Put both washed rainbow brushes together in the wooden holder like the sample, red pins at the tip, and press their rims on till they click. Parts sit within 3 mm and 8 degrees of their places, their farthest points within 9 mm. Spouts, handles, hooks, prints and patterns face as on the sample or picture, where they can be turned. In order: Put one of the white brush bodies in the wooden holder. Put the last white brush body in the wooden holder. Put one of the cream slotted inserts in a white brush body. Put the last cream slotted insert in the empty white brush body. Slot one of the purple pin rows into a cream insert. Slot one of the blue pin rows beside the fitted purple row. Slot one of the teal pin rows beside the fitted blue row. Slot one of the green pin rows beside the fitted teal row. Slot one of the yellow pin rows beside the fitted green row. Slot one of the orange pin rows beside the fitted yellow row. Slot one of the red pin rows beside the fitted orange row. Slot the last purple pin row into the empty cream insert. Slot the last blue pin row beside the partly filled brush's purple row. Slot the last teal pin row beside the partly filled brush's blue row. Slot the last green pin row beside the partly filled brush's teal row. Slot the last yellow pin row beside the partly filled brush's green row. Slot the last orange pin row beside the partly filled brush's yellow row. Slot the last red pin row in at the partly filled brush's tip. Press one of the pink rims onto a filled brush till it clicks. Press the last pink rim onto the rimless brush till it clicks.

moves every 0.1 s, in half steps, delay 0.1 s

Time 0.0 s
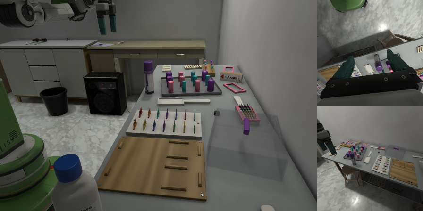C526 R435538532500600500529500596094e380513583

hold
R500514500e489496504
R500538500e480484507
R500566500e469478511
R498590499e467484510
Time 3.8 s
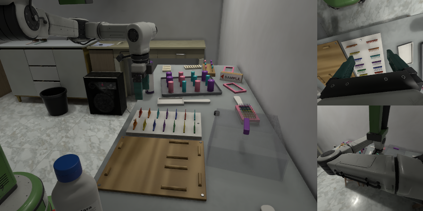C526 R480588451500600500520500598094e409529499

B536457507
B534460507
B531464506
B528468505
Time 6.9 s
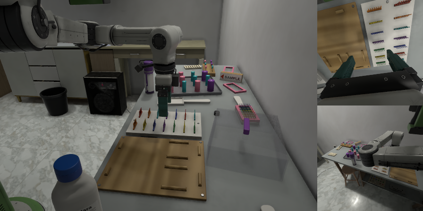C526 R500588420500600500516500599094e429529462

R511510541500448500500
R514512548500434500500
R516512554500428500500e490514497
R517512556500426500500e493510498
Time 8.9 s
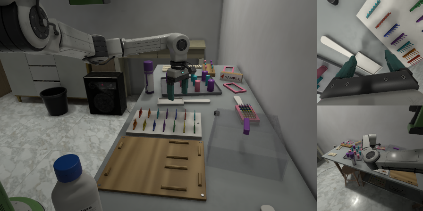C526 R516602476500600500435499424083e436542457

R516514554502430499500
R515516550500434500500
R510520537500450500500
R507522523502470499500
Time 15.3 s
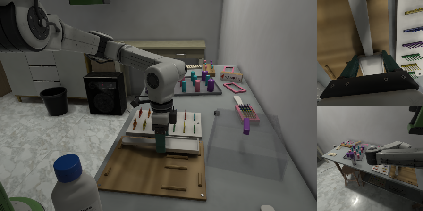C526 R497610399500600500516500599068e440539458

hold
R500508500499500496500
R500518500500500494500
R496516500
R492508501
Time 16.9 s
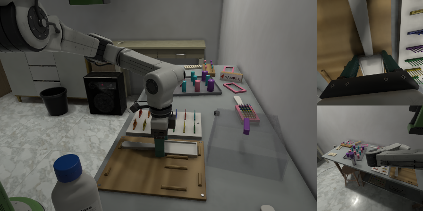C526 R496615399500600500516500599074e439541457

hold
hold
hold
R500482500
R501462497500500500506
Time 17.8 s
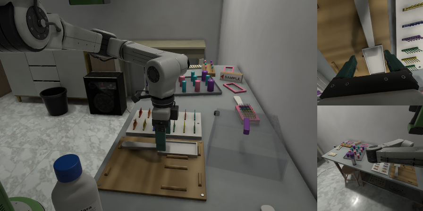C526 R499603395500600500522500598083e443537458

R549448426500534500500
R549448426500534500500
R548450424500534500500
R550452423500534500500
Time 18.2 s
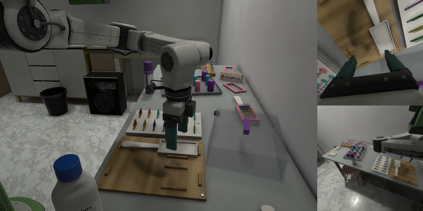C526 R510590377500600500548500588083e469530449

R552462423500536500500
R552476421498536501500e582478439
R551492419497536499500
R552500421499536498500
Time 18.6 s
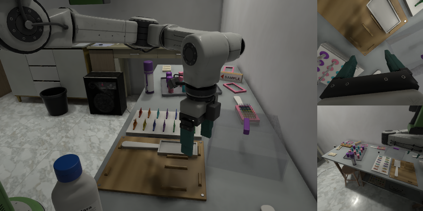C526 R520585363499600500567500574083e483526439

R553506420500536500500
R553506420500536500500
R552506421499536498500
R552506421499536498500
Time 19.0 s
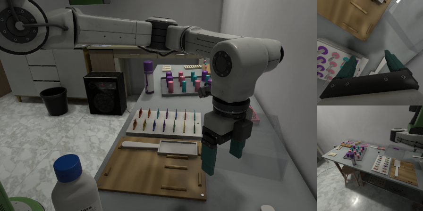C526 R531586345499600500584501554083e498526423

R553506420499536498500e544490419
R553506420499536498500
R552508421499536498500
R552516421499534498500
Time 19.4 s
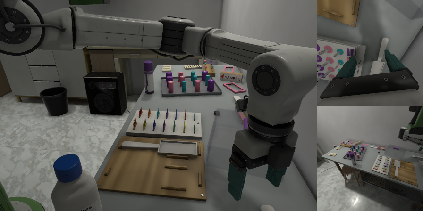C526 R543587328499600500596500529083e507524405

R549534426499532498500
R545554432500530500500
R538568443500526500500
R531572456499520498500e501528435
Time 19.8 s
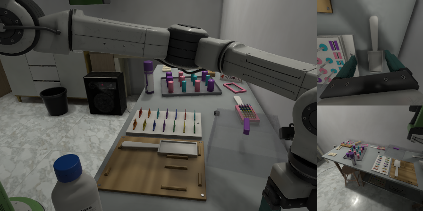C526 R553596312499600500600501506083e512528386

R520562473499514498500
R510546486
R503526497499502498500
hold
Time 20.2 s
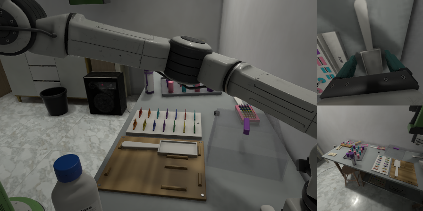C526 R556608307499600500600501497083e512533375

hold
hold
R500512500
R500526500
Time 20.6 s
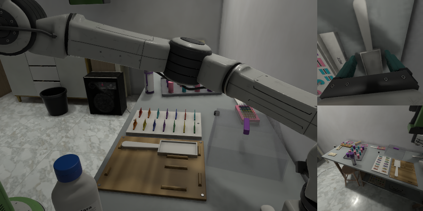C526 R557608307500600500600500497083e512534375

R499534498500498500500
R501532497500498500480
R499524498
R500514500
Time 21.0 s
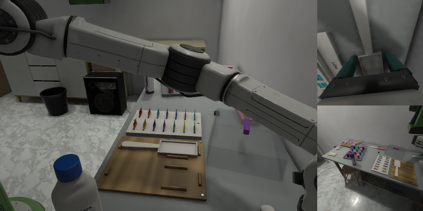C526 R557615307500600500600500498083e511537373

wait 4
R500500500500500500494
hold
hold
R497476503500498500500
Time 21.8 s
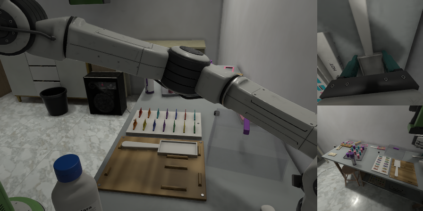C526 R557616307500600500600500498068e511538372

R492450507500494500500
R483424517500484500500e509458541
R470410524500474500500e508452555
R465402532500468500500e504452563
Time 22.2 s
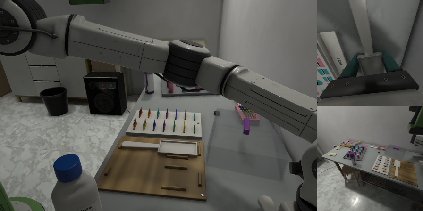C526 R554605309500600500600500506068e512531381

R459406539501464502500e500458562
R445432553501452502500e491476572
R432462564501438502500e480492584
R422484572501430502500e472506590
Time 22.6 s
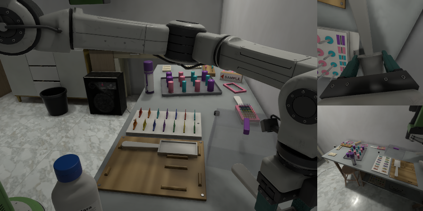C526 R546589317501600500595499531068e511525392

R419494575501428502500e464510592
R417500576499426503500e458512593
R418502578499426503500e452516588
R417510576501426502500
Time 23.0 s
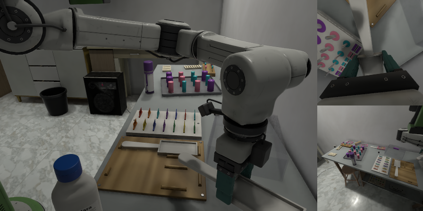C526 R529587333500600500566500575068e504527412

R419518575501430502500
R422534572501446502500
R427546568500466500500
R428550565500482500500e428528563
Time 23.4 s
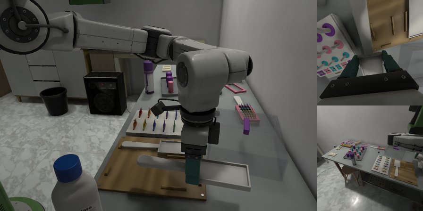C526 R511593351500600500521500598068e487536432

R429550567e421520564
R434550563e422518555
R441548554e428516546
R460542536
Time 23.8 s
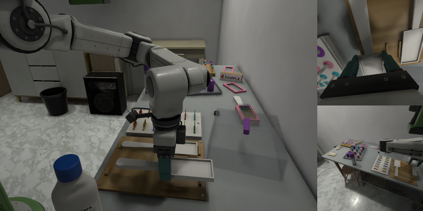C526 R498603363500600500516500599068e474539442

R481532518
R494518507
hold
hold
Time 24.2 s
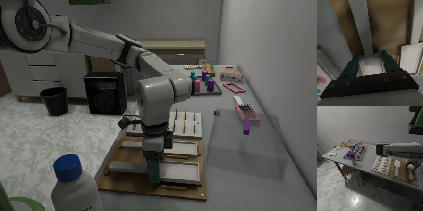C526 R492610368500600500516500599068e467542446

hold
hold
R499508498501500497500
R499518498500500494500
R496516500
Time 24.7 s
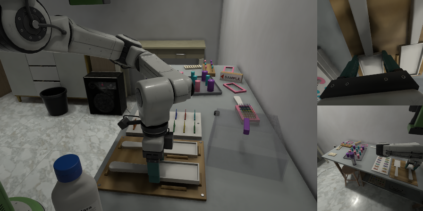C526 R492611368501600500516500599068e467542446

R493508503500500500500
R496508501500500504500
R498510501500500506500
hold
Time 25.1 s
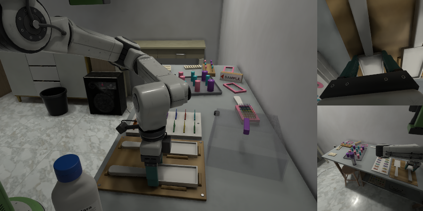C526 R491614368501600500516500599068e465544447

hold
R499502498500500500510
R499502498500500500509
hold
hold
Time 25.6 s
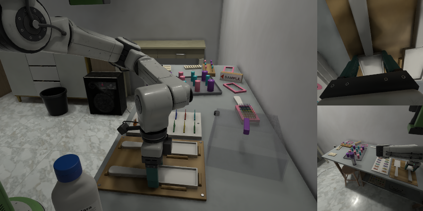C526 R491614368500600500516500599068e466544446

R500500500
hold
hold
hold
R500480500
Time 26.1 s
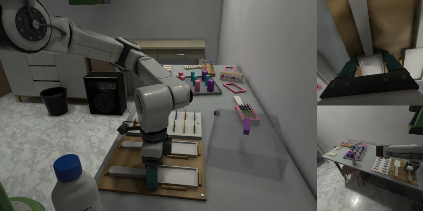C526 R491614368500600500516500599077e466544446

R500458500
R500436500
R498424501
R500422500e517456504
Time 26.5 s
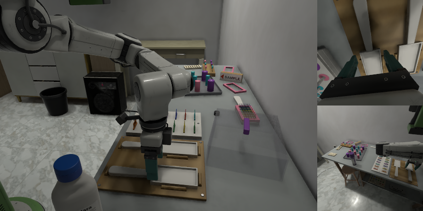C526 R491604368500600500516500599077e467541447

R500432500
R500460500
R500486500
hold
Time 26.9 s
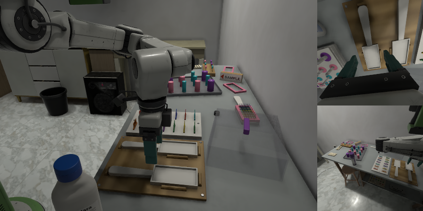C526 R491593368500600500516500599077e469533448

hold
hold
B500503500
B500508500
B500513500
